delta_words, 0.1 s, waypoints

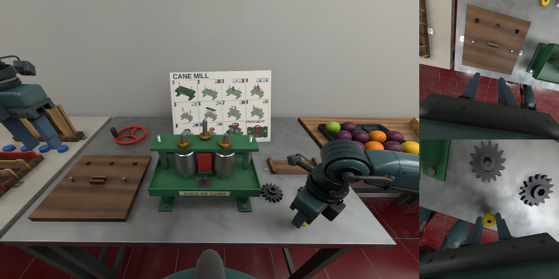R 235 414 205, 0 100 0, 83 0 56, 28. L -363 222 275, 1 100 0, 100 -1 -1, 41. Base. Head 0 38. Camera 433, 0 61 79, 100 0 0

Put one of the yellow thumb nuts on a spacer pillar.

R left 17 up 46 away 17 ccw 1 close 28 L right 1 down 1 away 1 B500500500 E500500
